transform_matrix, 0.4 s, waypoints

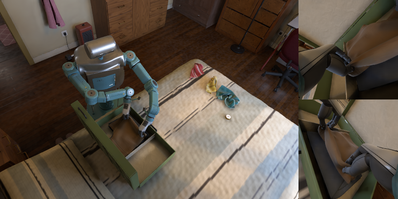R 540 82 102, 11 0 -99, 78 -62 8, 5, tips 12 31 125, 17 50 125, 4 52 125. L 719 145 102, 14 -6 -99, -52 84 -13, 4, tips 17 -36 123, 21 -55 125, 4 -55 124. Base. Camera 1327 -154 1409, -54 29 -79, 38 92 7
right matrix: 0.618 0.778 0.110 0.540 0.783 -0.622 0.003 0.082 0.070 0.084 -0.994 0.102; gripper: 0.005; thumb: 0.012 0.031 0.125; index: 0.017 0.050 0.125; middle: 0.004 0.052 0.125
left matrix: -0.841 -0.522 0.143 0.719 -0.534 0.844 -0.058 0.145 -0.090 -0.125 -0.988 0.102; gripper: 0.004; thumb: 0.017 -0.036 0.123; index: 0.021 -0.055 0.125; middle: 0.004 -0.055 0.124
base: 0.000 0.000 0.000

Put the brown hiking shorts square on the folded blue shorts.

right matrix: 0.619 0.779 0.101 0.537 0.783 -0.622 0.006 0.088 0.068 0.076 -0.995 0.096; gripper: 0.000; thumb: 0.017 0.056 0.117; index: 0.019 0.036 0.120; middle: 0.004 0.046 0.122
left matrix: -0.846 -0.516 0.132 0.716 -0.525 0.850 -0.046 0.151 -0.088 -0.108 -0.990 0.096; gripper: 0.000; thumb: 0.017 -0.053 0.117; index: 0.021 -0.044 0.120; middle: 0.004 -0.050 0.122
